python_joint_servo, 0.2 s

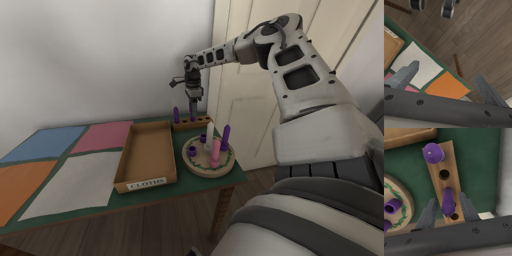R joints -50 134 27 69 -53 74 -60, 503 -436 824, -1 0 -100, 88 -47 -1, 43. L joints 142 41 -111 103 -49 97 -122, 366 170 1005, 0 0 -100, 0 100 0, 110. Torso joints 227. Base. Head -43 36. Camera 104 -60 1116, 60 -55 -58, -68 -73 0
right.servo_j([-0.874, 2.334, 0.470, 1.210, -0.917, 1.286, -1.039])
right.gripper.move(0.043)
left.servo_j([2.487, 0.709, -1.934, 1.797, -0.862, 1.695, -2.136])
left.gripper.move(0.110)
torso.move(0.227)
base.move(0.000, 0.000, 0.000)
head.move(-0.749, 0.620)

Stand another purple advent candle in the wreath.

right.gripper.move(0.038)
head.move(-0.747, 0.622)
